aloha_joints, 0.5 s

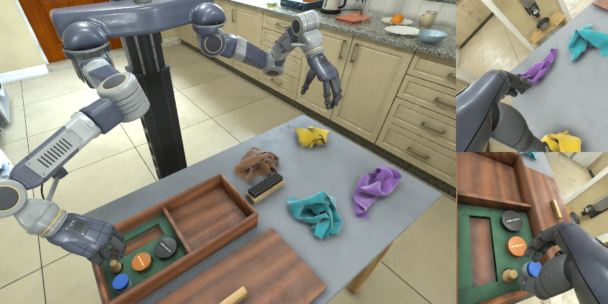R joints 0 92 103 61 -65 -96 -117, 563 -353 105, 0 0 -100, 58 82 0, 28, tips 15 25 125, 23 68 125, 6 68 126, -10 40 66, -22 39 60. L joints 71 67 -48 102 61 -96 10, 474 388 229, 0 0 -100, -100 0 0, 96, tips 15 12 123, 21 -106 124, 4 -106 125, -13 -107 122, -28 -104 102. Torso joints 538. Base. Camera 975 -264 654, -65 39 -65, 53 85 -3
[1.247, 1.168, -0.844, 1.778, 1.070, -1.682, 0.174, 1.00, 0.015, 0.012, 0.123, 0.021, -0.106, 0.124, 0.004, -0.106, 0.125, -0.013, -0.107, 0.122, -0.028, -0.104, 0.102, -0.003, 1.600, 1.800, 1.072, -1.129, -1.676, -2.035, 0.29, 0.015, 0.025, 0.125, 0.023, 0.068, 0.125, 0.006, 0.068, 0.126, -0.010, 0.040, 0.066, -0.022, 0.039, 0.060, 0.538, 0.000, 0.000, 0.000]

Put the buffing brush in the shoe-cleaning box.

[1.247, 1.168, -0.844, 1.779, 1.071, -1.683, 0.175, 1.00, 0.015, 0.012, 0.123, 0.021, -0.106, 0.124, 0.004, -0.106, 0.125, -0.013, -0.107, 0.122, -0.028, -0.104, 0.102, -0.367, 1.667, 1.814, 1.401, -1.085, -1.540, -1.898, 0.66, 0.015, 0.008, 0.125, 0.023, 0.086, 0.125, 0.006, 0.086, 0.126, -0.010, 0.040, 0.065, -0.022, 0.039, 0.059, 0.538, 0.000, 0.000, 0.000]
